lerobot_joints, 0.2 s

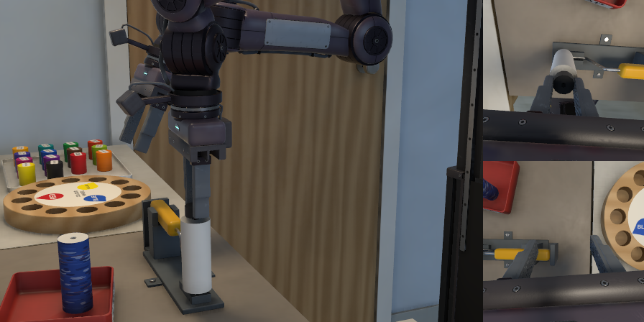R joints -12 0 6 112 -6 -75 6, 474 -265 183, 42 -4 -91, -9 -100 0, 70. L joints 69 3 -97 59 -71 -13 133, 496 -12 144, 0 -1 -100, -21 -98 1, 26. Torso joints 946. Base. Camera 913 781 428, -51 -83 -24, -85 53 -1
{"right_j1.pos": -12.1, "right_j2.pos": -0.1, "right_j3.pos": 6.4, "right_j4.pos": 112.4, "right_j5.pos": -6.4, "right_j6.pos": -75.1, "right_j7.pos": 5.9, "right_grip.pos": 63, "left_j1.pos": 69.3, "left_j2.pos": 3.4, "left_j3.pos": -97.4, "left_j4.pos": 59.1, "left_j5.pos": -71.4, "left_j6.pos": -13.4, "left_j7.pos": 132.8, "left_grip.pos": 24, "t1.pos": 945.8, "forward.pos": 0.0, "left.pos": 0.0, "turn_left.pos": 0.0}

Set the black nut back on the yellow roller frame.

{"right_j1.pos": -12.0, "right_j2.pos": -0.2, "right_j3.pos": 6.5, "right_j4.pos": 112.5, "right_j5.pos": -6.5, "right_j6.pos": -75.3, "right_j7.pos": 5.9, "right_grip.pos": 63, "left_j1.pos": 72.8, "left_j2.pos": 2.0, "left_j3.pos": -104.0, "left_j4.pos": 59.5, "left_j5.pos": -69.0, "left_j6.pos": -7.9, "left_j7.pos": 108.1, "left_grip.pos": 0, "t1.pos": 944.4, "forward.pos": 0.0, "left.pos": 0.0, "turn_left.pos": 0.0}
